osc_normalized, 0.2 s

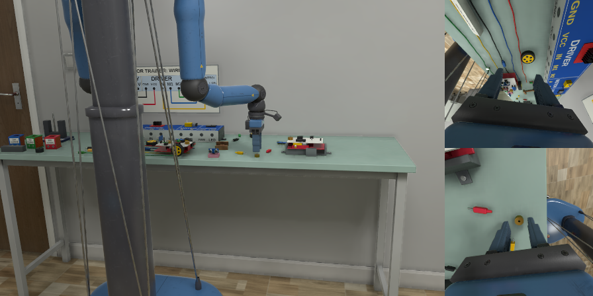R 332 -389 841, 0 0 -100, -100 -1 0, 38. L 468 223 954, -8 -45 -89, 93 -35 9, 65. Base. Camera -1344 -645 1270, 94 23 -24, 23 -97 -3

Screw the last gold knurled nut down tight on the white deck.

[-0.005, 0.000, -0.051, 0.000, 0.000, 0.000, 0.20, 0.000, 0.000, 0.000, 0.000, 0.000, 0.000, -0.38, 0.000, 0.000, 0.000]
